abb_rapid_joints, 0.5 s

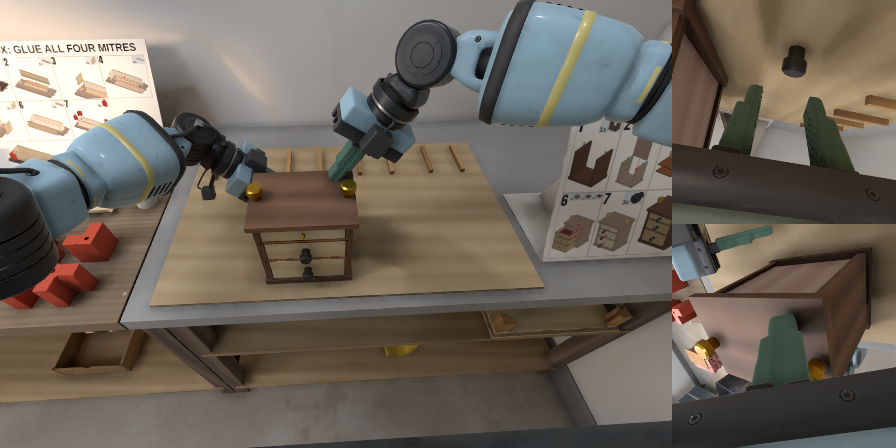R joints 124 26 -99 82 118 -59 48, 570 -26 190, 1 54 -84, 1 -84 -54, 0. L joints 105 18 -102 42 -34 61 -87, 658 75 60, -1 -75 -67, 100 -1 0, 36. Torso joints 417. Base. Head -3 50. Camera 184 -4 519, 64 -3 -77, -5 -100 0
T_ROB_R: MoveAbsJ [123.5,26.3,-99.5,82.5,118.4,-58.7,48.5], vmax, fine, tool0;
T_ROB_R: g_MoveTo 0.0;
T_ROB_L: MoveAbsJ [105.4,17.6,-101.7,41.8,-34.3,61.0,-87.1], vmax, fine, tool0;
T_ROB_L: g_MoveTo 35.6;
Set_torso [416.6];
Set_base [0.0,0.0,0.0];
Set_head [-3.0,50.1];

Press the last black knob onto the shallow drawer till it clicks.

T_ROB_R: MoveAbsJ [123.0,26.0,-100.1,82.2,117.8,-58.5,48.4], vmax, fine, tool0;
T_ROB_L: MoveAbsJ [105.2,16.9,-101.5,40.2,-34.2,61.7,-87.6], vmax, fine, tool0;
Set_base [-0.1,0.0,0.0];
Set_head [-3.1,50.1];
